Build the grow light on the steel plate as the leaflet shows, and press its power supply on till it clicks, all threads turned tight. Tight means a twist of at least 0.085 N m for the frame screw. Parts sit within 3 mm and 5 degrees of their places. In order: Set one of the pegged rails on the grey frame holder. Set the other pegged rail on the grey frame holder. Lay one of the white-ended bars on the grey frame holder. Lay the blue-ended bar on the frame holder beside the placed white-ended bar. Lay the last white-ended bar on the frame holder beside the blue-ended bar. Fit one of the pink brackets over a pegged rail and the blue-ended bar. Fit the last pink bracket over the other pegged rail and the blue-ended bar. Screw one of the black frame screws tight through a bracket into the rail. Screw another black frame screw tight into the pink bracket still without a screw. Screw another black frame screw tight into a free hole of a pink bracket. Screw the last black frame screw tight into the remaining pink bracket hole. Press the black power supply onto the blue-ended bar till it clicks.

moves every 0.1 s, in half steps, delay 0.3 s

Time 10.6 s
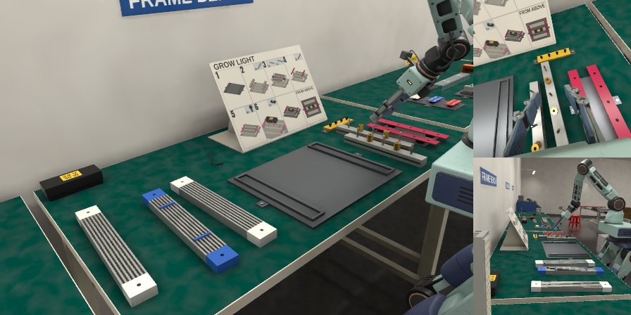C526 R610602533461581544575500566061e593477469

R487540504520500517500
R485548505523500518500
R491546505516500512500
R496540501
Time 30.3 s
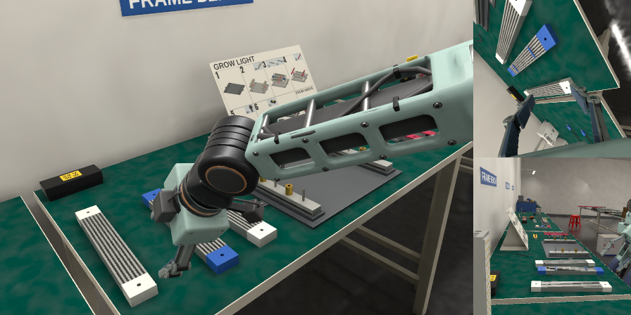C526 R463596375452573549535567435086e573513313

R452500526559434449500
R453504530559436447500
R453508536558438445500
R455520542555440444500
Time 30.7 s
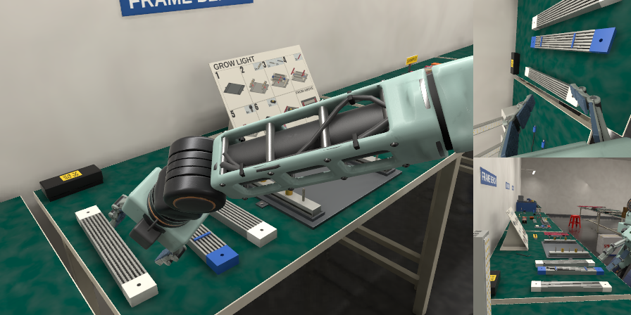C526 R452596379452566557579561496086e566520318

R459530543552444445500
R471532533536460461500e473538532
R485528518519478479500
R495516504508490491500
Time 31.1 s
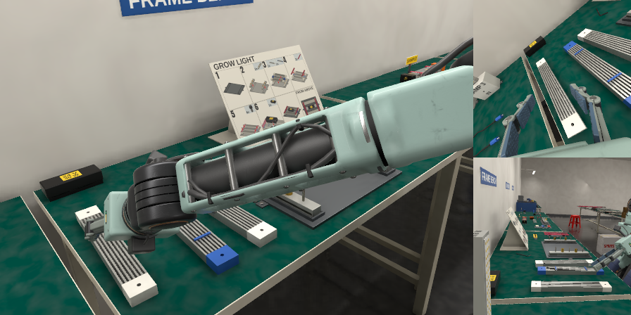C526 R442600387452560564585513551087e557527328

R500506500
hold
hold
R485510518
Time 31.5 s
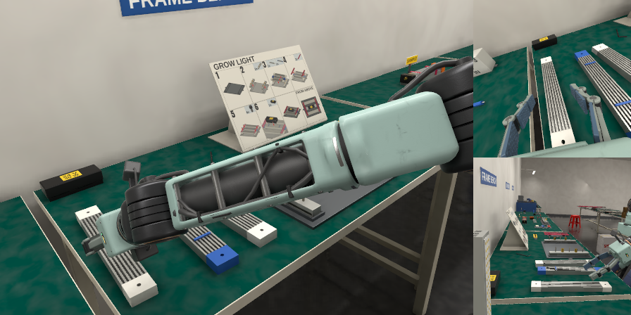C526 R440604389451559565580500560087e555531330

R471522535500498500500
R463536548
R462536544
R470536537
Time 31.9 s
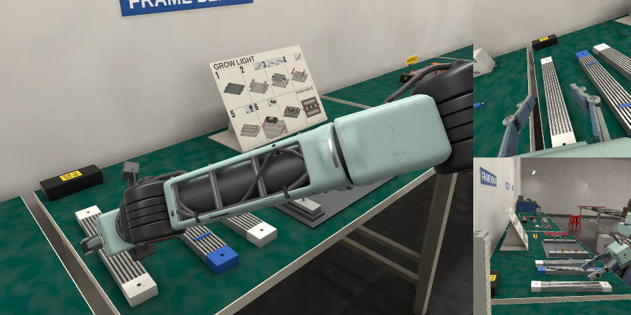C526 R437606393451559565580500560086e552534334

R481532525
R487528517
R489524512
R494516508
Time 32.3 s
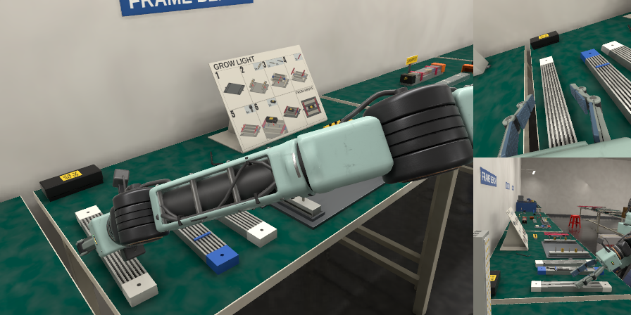C526 R431614401451559565580499561087e547543346

hold
hold
R499500498500500500460
R500500500500500500460
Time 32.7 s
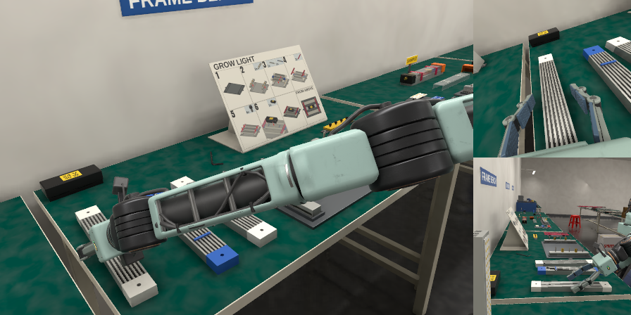C526 R429618403451559564579500561087e546547350

R500500500500500500460
R500500500500500500460
R500500500500500500470
hold
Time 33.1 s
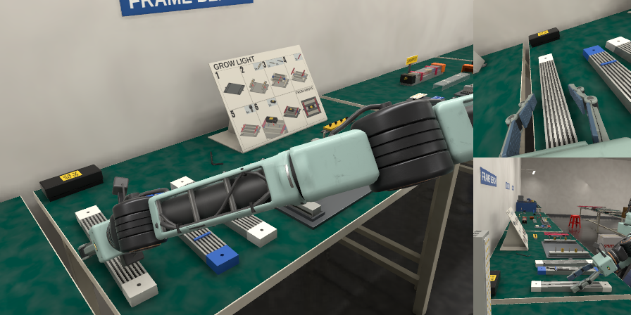C526 R429617402451559564579500561061e546547350

hold
hold
hold
hold
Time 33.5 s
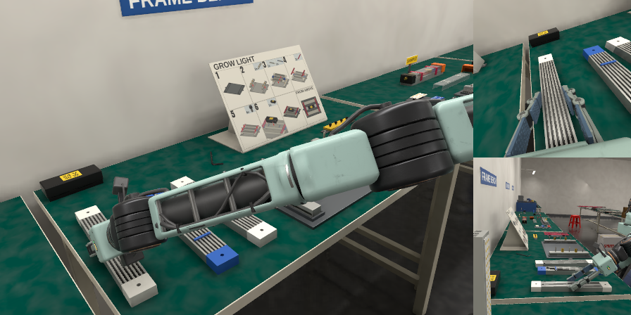C526 R429617403451559564579499561049e546547350

hold
hold
hold
R498498501
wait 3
R500478500
R500454500
R504428499
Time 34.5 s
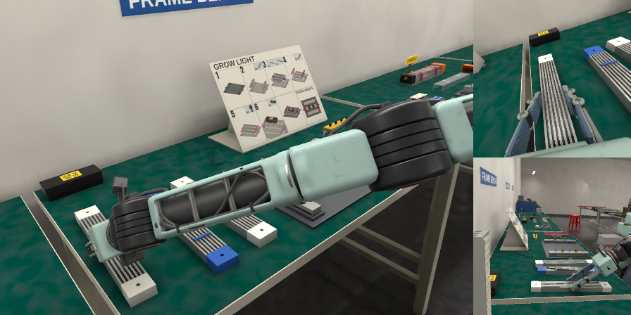C526 R429617403451559564579500561049e546547350

R509412501500502500500
R531412511500510500500e516434465
R558428523500520500500e521442460
R580456533503528501500
